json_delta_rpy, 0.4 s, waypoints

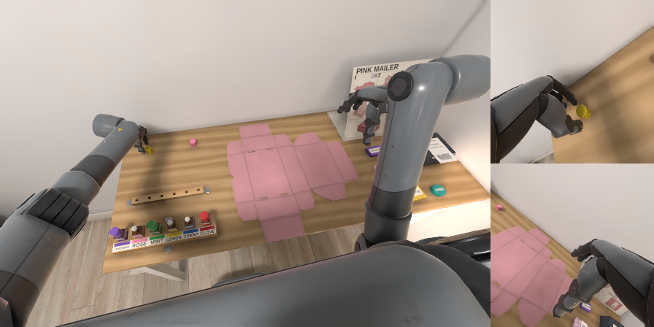R 436 -381 321, 0 0 -100, 100 0 0, 96, tips 17 -13 122, 29 106 123, 6 107 125, -18 107 121. L 729 286 44, -10 0 -99, -99 -2 10, 19, tips 17 -22 124, 26 -70 125, 6 -44 75, -13 -40 67. Base. Camera 119 -15 712, 54 -12 -83, -21 -98 0

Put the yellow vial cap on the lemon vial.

{"right": {"position": {"x": 0.2, "y": -0.5, "z": -0.3}}, "left": {"position": {"x": -0.6, "y": -6.4, "z": -15.7}, "rotation": {"roll": 0.1, "pitch": -0.1, "yaw": 0.0}, "grip": 0.09, "thumb": {"thumb_x": 0.0, "thumb_y": -4.7, "thumb_z": 0.0}, "index": {"index_x": -0.2, "index_y": 7.1, "index_z": -0.4}, "middle": {"middle_x": 0.0, "middle_y": -0.1, "middle_z": 0.0}, "ring": {"ring_x": -0.2, "ring_y": 0.0, "ring_z": 0.1}}}
